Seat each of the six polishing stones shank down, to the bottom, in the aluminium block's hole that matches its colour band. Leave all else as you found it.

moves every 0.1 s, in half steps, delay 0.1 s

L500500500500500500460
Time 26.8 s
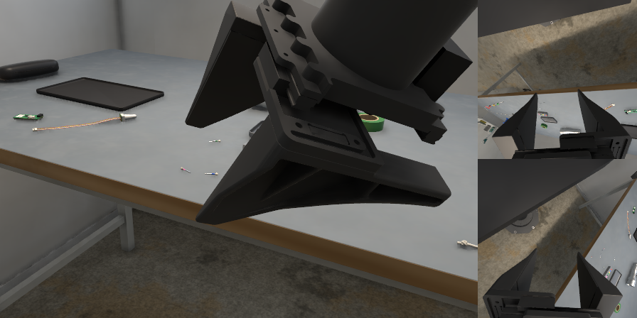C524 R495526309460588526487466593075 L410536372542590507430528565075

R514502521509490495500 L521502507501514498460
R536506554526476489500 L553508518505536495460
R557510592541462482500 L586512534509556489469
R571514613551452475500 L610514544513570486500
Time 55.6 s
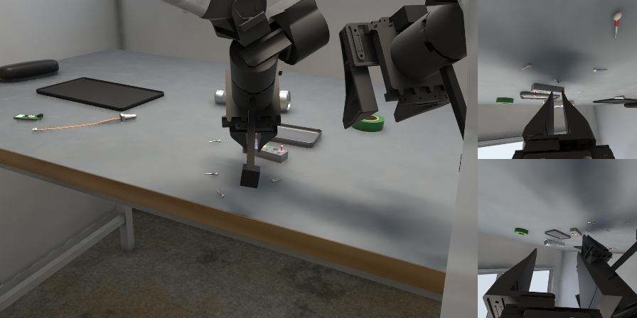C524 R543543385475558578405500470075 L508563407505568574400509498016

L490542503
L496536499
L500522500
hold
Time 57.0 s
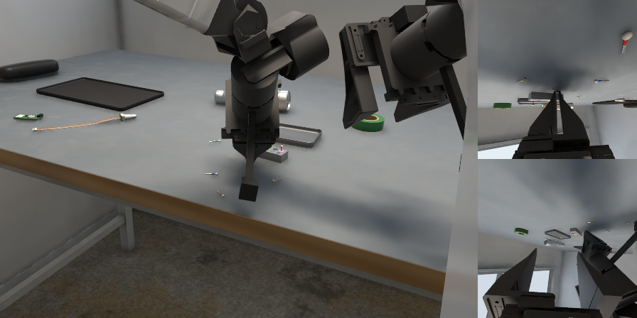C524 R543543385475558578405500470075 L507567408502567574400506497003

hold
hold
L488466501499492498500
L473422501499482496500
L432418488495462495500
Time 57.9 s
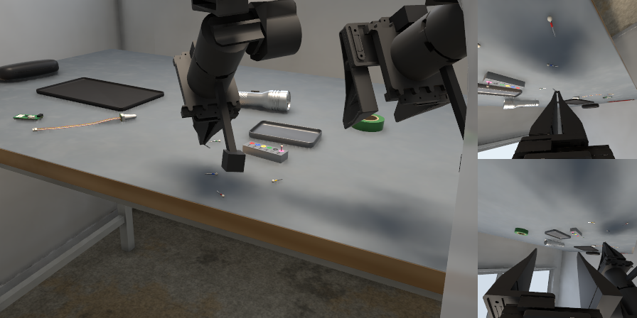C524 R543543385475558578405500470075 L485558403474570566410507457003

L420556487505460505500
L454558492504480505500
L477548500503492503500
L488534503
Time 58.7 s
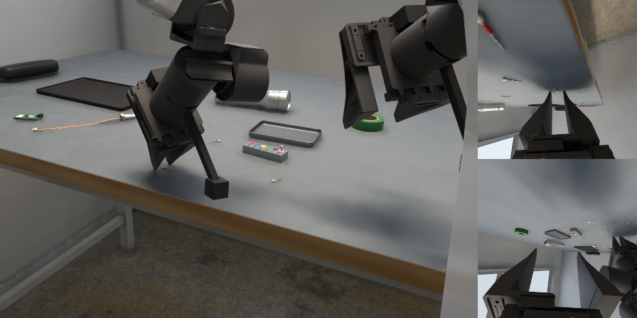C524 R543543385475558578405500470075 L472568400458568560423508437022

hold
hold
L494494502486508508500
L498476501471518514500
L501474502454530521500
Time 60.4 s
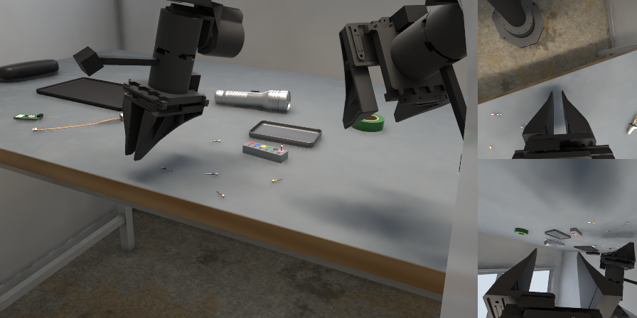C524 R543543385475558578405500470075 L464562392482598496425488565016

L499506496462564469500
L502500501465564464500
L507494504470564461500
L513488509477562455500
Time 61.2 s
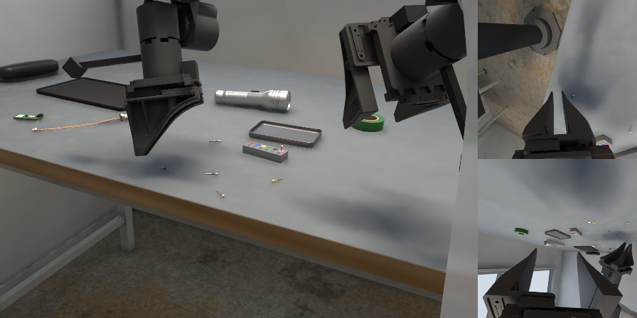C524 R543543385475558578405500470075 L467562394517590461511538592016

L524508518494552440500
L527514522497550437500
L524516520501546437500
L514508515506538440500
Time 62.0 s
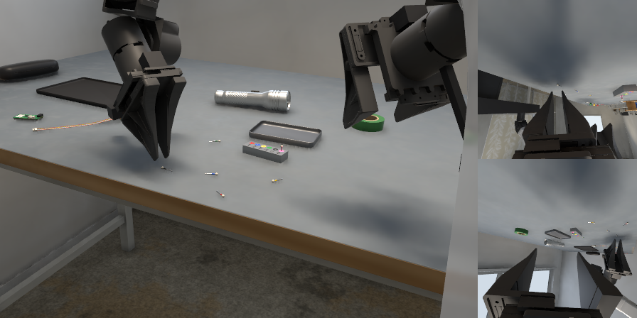C524 R543543385475558578405500470075 L473565398548568444574503567016

hold
hold
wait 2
L502486506501500496500
hold
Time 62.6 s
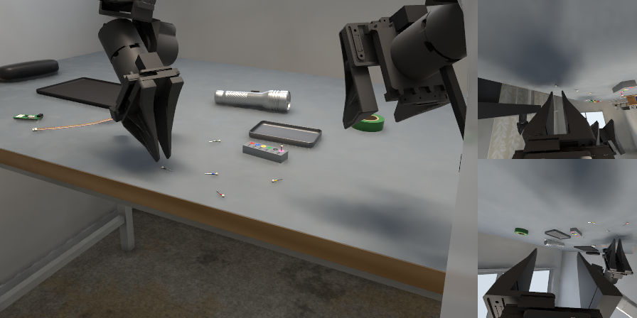C524 R543543385475558578405500470075 L473565399550567445575498566016

hold
hold
L508488500501492498500
L511486495501486498500
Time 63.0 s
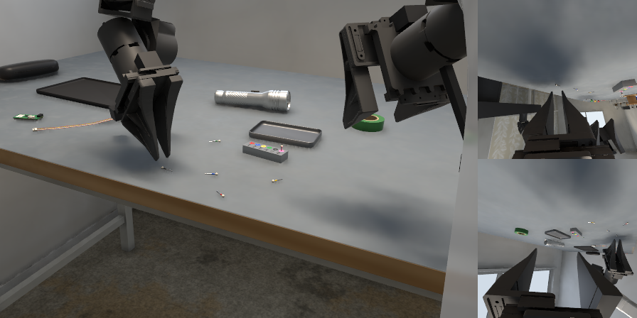C524 R543543385475558578405500470075 L473564399550567445575499566016

L507486494501484498500
L509486493501488496500
hold
hold
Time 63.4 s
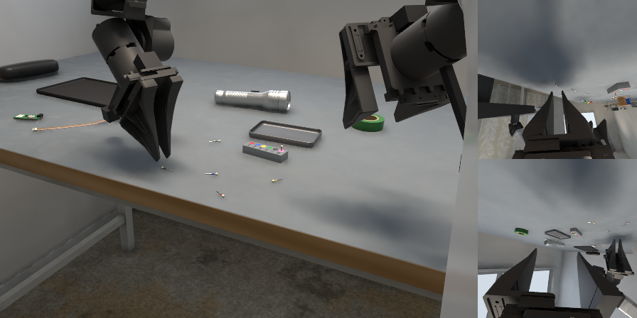C524 R543543385475558578405500470075 L474564398554567450569498572016

L507488494499500498500
hold
hold
hold
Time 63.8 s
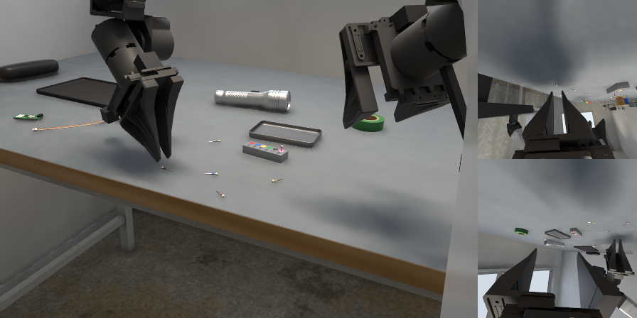C524 R543543385475558578405500470075 L474564398555567450568499573016

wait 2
L499508498498500501500
L496526499497500503500
L497534497
L499534496497500503500
L499526496
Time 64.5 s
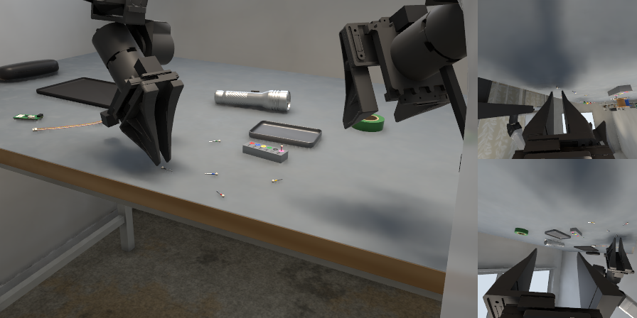C524 R543543385475558578405500470075 L474567398555567449568499573016

hold
hold
hold
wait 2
L497516497497500503490
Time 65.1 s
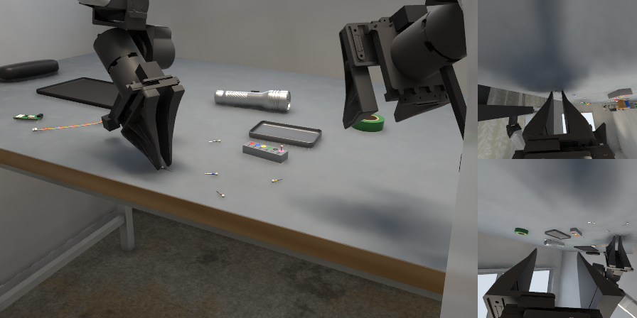C524 R543543385475558578405500470075 L474568398555567449568500573016

hold
hold
L496514495497500505497
hold
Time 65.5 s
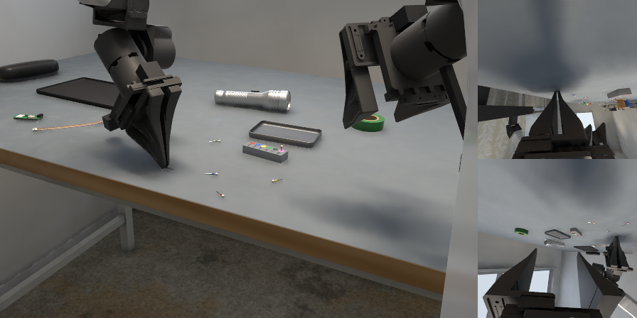C524 R543543385475558578405500470075 L474568398555567449568499573002

hold
L495516495497500503509
hold
hold
hold
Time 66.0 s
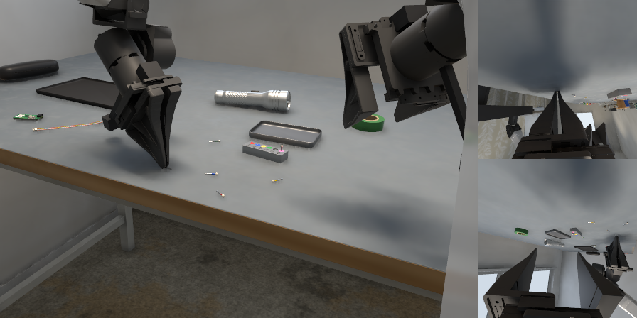C524 R543543385475558578405500470075 L474568398555567449568499573003

hold
L507476502496492507500
L519442507492480515500
L528448511482466526500
L534472509472454533500
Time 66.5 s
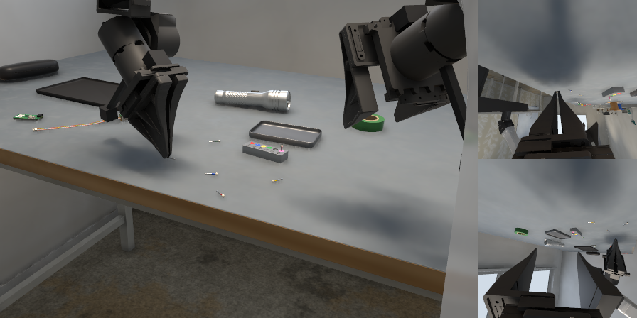C524 R543543385475558578405500470075 L476562399555568451561508579003

L533492507467446538500
L525502501465442539500
L520504497465440539500
L515506496465438537500
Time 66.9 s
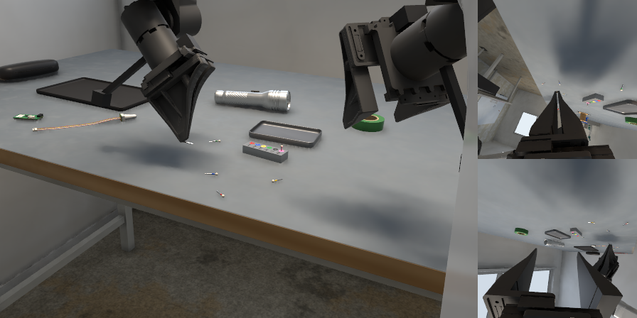C524 R543543385475558578405500470075 L482558401556571457524536590003

L516506498464436535500
L516504500464434533500
L520504505463432531500
L523504508464432529500
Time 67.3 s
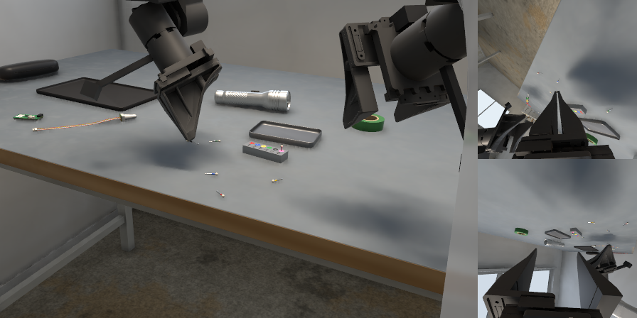C524 R543543385475558578405500470075 L485557400557574464474558577003

L526506511464432527500
L528508513463432525500
L533512514461432523500
L535512515461432523500
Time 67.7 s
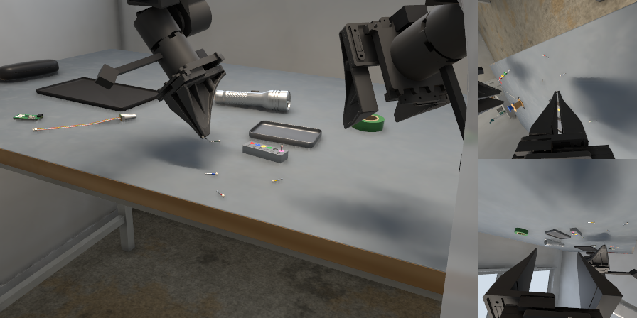C524 R543543385475558578405500470075 L490556402559575472436565540003

L538512516460430521500
L543510519460430520500
L545514521459432516500
L549514518460434513500
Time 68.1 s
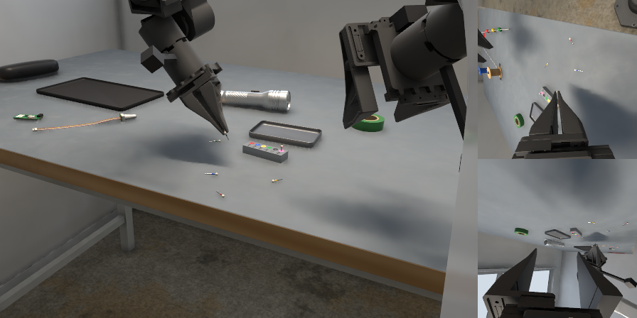C524 R543543385475558578405500470075 L498556405561576479421560487003

L553514518460434513500
L552516515460436511500
L550518515461440509500
L546522514465446508500
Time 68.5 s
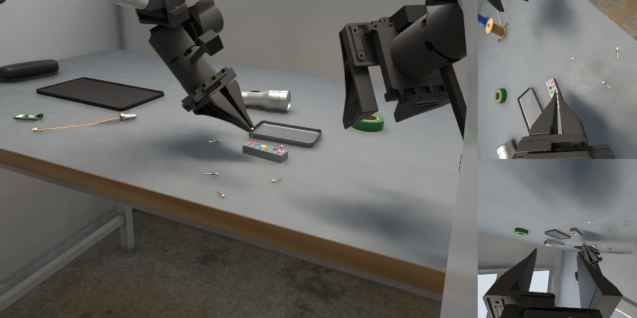C524 R543543385475558578405500470075 L508556410564576487434545439003

L539524514471454506500
L532528512476464505500
L520536505484476502500
L511540501490486503500
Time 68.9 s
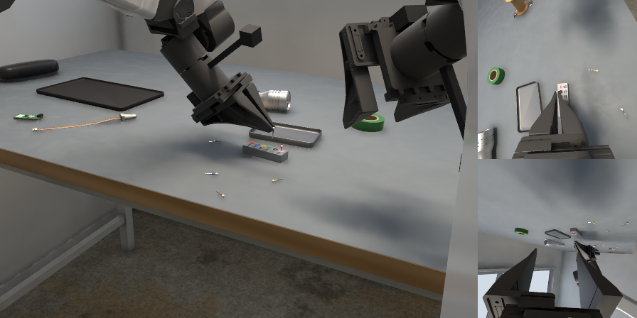C524 R543543385475558578405500470075 L516557413566575492455531416003

L503536497495494504500
hold
hold
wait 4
L500524494492496502500
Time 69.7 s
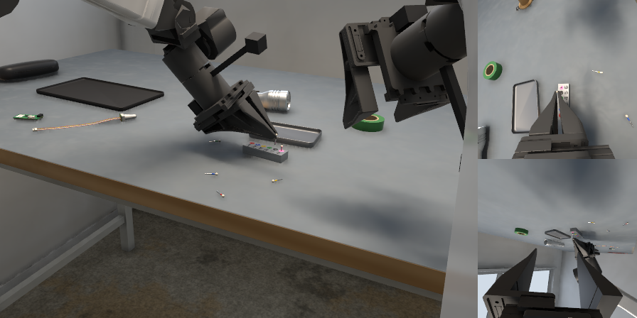C524 R543543385475558578405500470075 L516560413566575493458529414003

L498528494486494502500
L497530490487496504500
L501530487
hold
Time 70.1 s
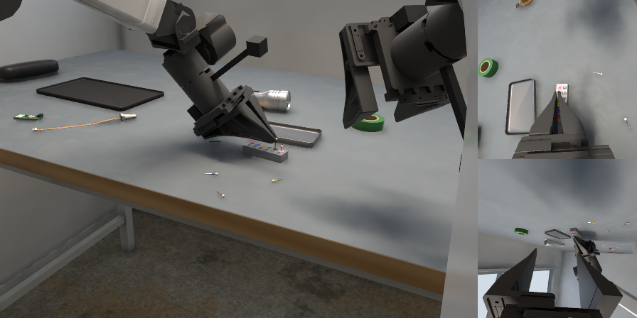C524 R543543385475558578405500470075 L516561413566575491460524411003

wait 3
L498524494
hold
L498524494
hold
L500520494
L501506498496500501500
L502496499496498499500
L500512494
L498530492495500504500
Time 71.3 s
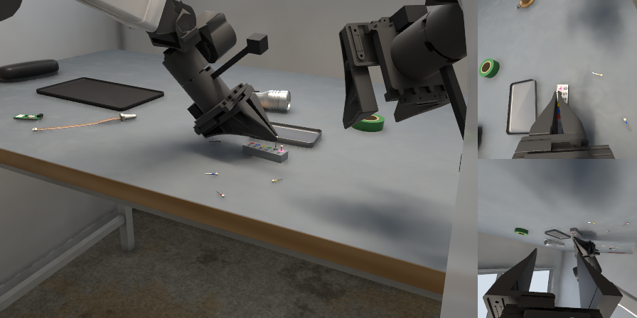C524 R543543385475558578405500470075 L517560413566574491461524411003

L497528490495500504500
hold
hold
hold
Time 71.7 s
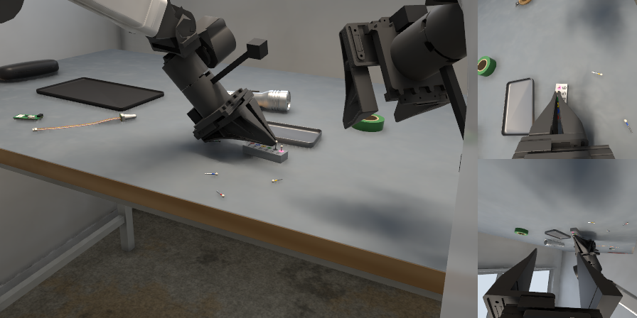C524 R543543385475558578405500470075 L516562413566574490461523411003

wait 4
L499520496
L499522496499502502500
L498526499501502502500
L499530498
L499534496
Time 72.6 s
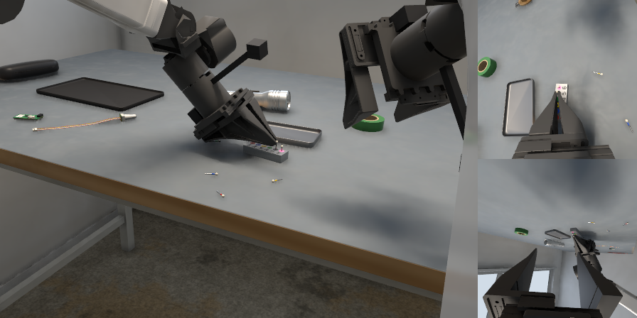C524 R543543385475558578405500470075 L517563413566574491461524411003

L495536497499502504500
L496536495
hold
hold
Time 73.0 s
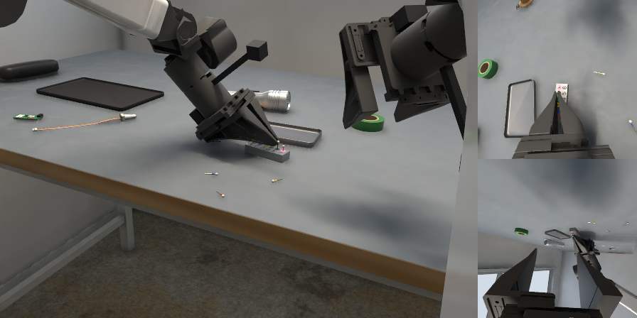C524 R543543385475558578405500470075 L517563413567573491460525412003

L492536494
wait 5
L493530498494500502500
L496524501494500500500
L499524496491500498500
L498526499491500498500
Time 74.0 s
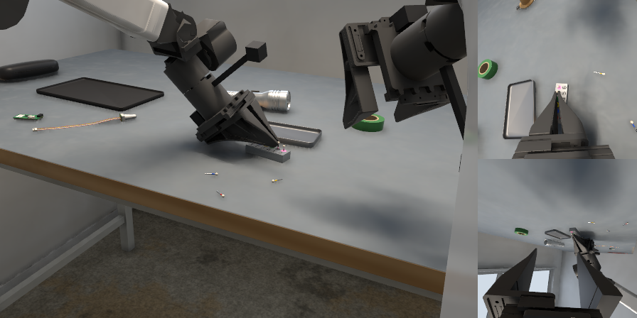C524 R543543385475558578405500470075 L517563414568572490460525412003

L496530499
L494532500494498500500
L494534500494498502500
hold
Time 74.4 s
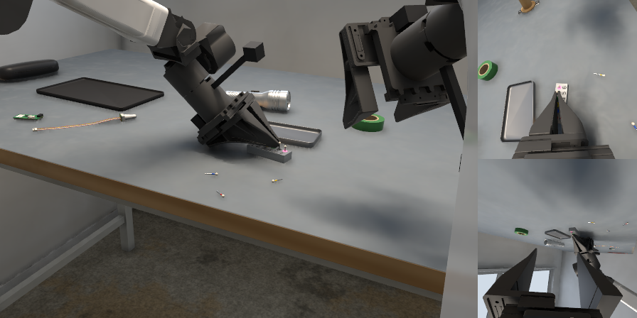C524 R543543385475558578405500470075 L518563414571570488461524411003

hold
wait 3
L496518499497500503519
L500502500500500500500
L498504501
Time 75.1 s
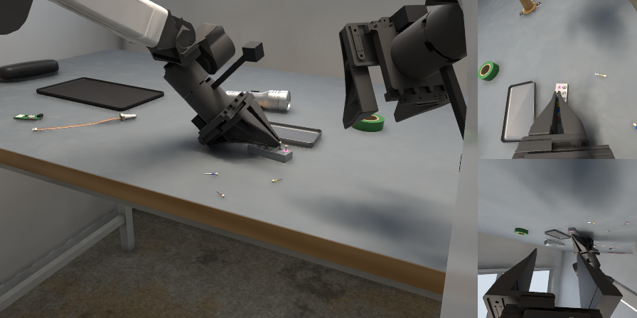C524 R543543385475558578405500470075 L518563414572569488461525411014

hold
hold
hold
hold
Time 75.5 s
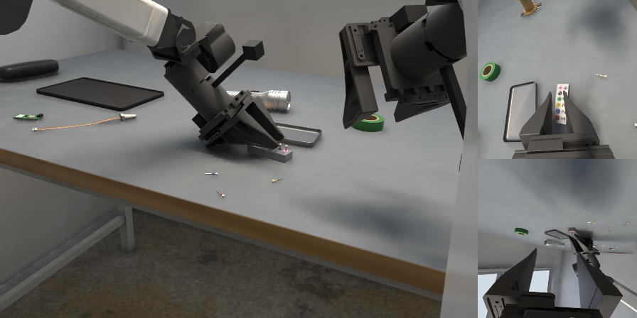C524 R543543385475558578405500470075 L518562414572569488461525412022

hold
L488476503514510498500
L479452508530520496500
L472444512548534493500
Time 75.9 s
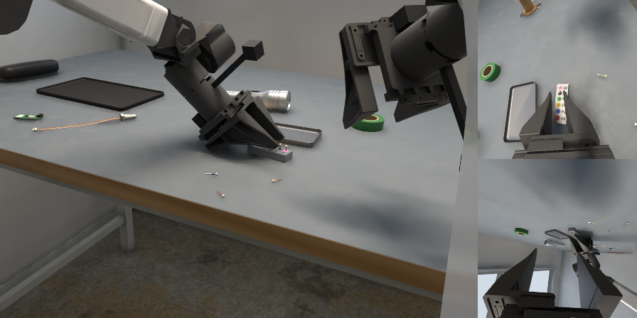C524 R543543385475558578405500470075 L518562414572569488459528413022

L468450519559542490500
L467462524566546490500
L470468525568548489494
L473472524570548491500
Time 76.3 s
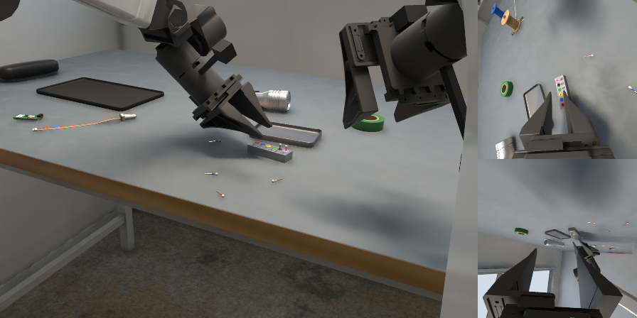C524 R543543385475558578405500470075 L512558416572569492440555442022

L476474525570548491500
L476478525571548493500
L476484525569546495500
L478486525568546498500
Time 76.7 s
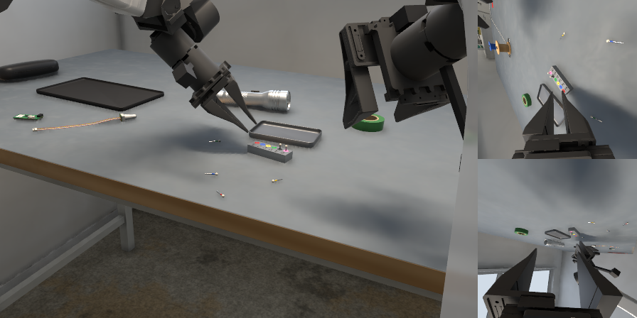C524 R543543385475558578405500470075 L506557419573568498432573493016

L482490524566548500500
L486492525566548500500
L490486530568548500500
L490482530569548502500
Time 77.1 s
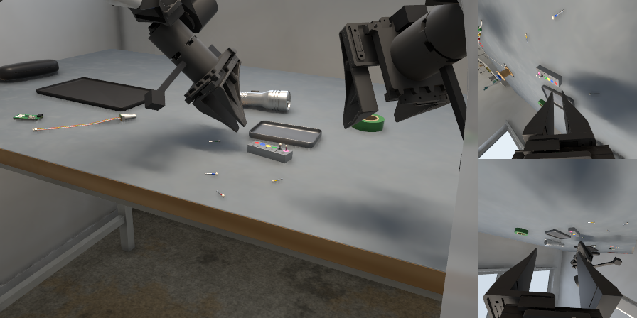C524 R543543385475558578405500470075 L503559421573568502439564546016

L486482525569548502500
L482486517567546502500
L481490514566546505500
L484494511559542504500
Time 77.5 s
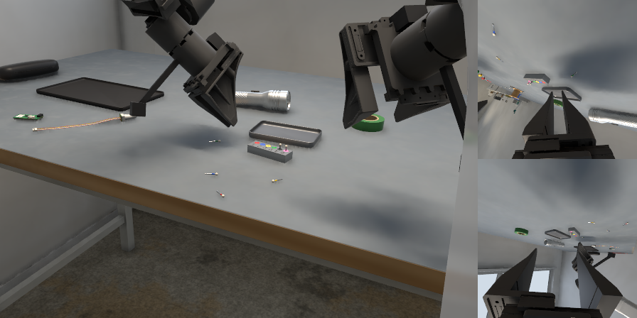C524 R543543385475558578405500470075 L499559426573567508459534585016

L486500508551536503500
L489508505536524502500
L494514502521514502500
L499506502513506501500
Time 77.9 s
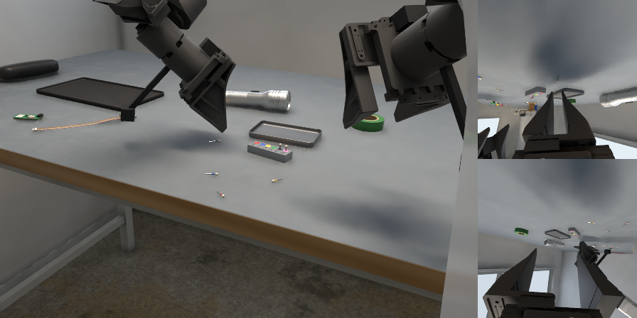C524 R543543385475558578405500470075 L496562428573567512481503598016

hold
hold
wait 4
L501508498500502500500
L501526498496502501500
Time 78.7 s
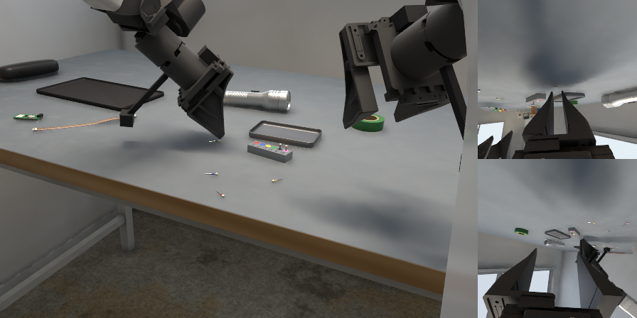C524 R543543385475558578405500470075 L495565428573567513484499599016

L503532495
L503532495
hold
hold
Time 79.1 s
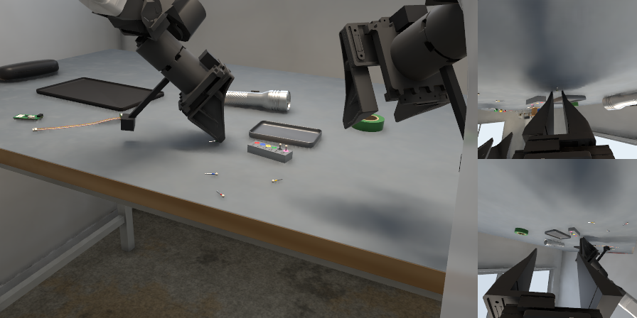C524 R543543385475558578405500470075 L495567428573567512484500599016

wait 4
L498522494497500503490
hold
L496520495
L498520492496502501497
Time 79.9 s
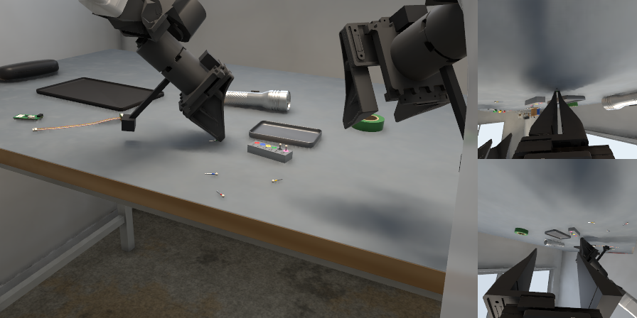C524 R543543385475558578405500470075 L495567428573567513484499599003

hold
hold
L498522492497500503509
hold
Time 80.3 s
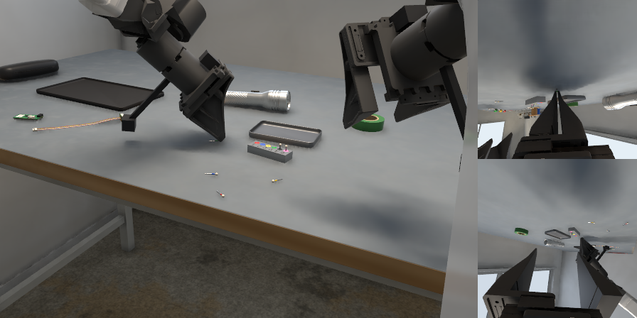C524 R543543385475558578405500470075 L495567428574567512484499599002

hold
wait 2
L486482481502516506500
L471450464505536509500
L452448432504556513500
